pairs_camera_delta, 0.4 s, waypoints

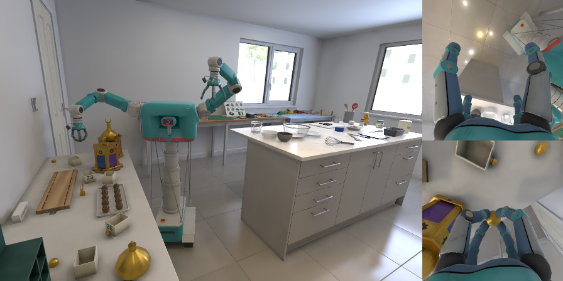R -939 -7 1506, -4 96 27, -57 -25 78, 19, tips 0 -14 123, 16 0 123, 0 18 124, -17 0 122. L 14 -265 1316, -4 96 27, -100 -3 -6, 126, tips 0 73 123, 73 0 123, 0 -73 123, -73 0 123. Base. Camera 577, 4 -96 -27

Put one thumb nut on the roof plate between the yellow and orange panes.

R: position x=+34 y=-63 z=-31 rotation rx=+0.9 ry=-17.3 rz=-5.0 grip=-14 thumb thumb_x=+0 thumb_y=+10 thumb_z=-5 index index_x=-14 index_y=+0 index_z=-7 middle middle_x=+1 middle_y=-15 middle_z=-7 ring ring_x=+12 ring_y=+0 ring_z=-6 | L: position x=-1 y=+0 z=-1 rotation rx=-0.1 ry=+0.2 rz=-0.1 | base forward=+0 left=+0 turn_left=+0.1
